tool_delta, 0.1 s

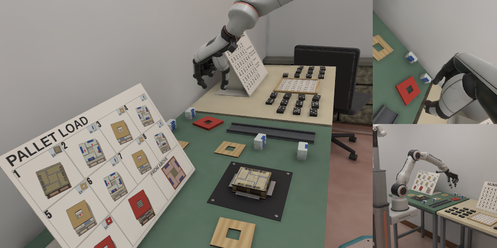R 71 313 1001, 12 95 29, -91 -1 41, 32, tips 21 29 177, 22 102 178, 9 62 106, -14 57 94, -30 55 85. Base. Camera 483, -4 42 91, 100 9 0

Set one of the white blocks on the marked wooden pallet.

R535551519497491501499t500501500i500498500m499500500r500501500l500500500 B500500500
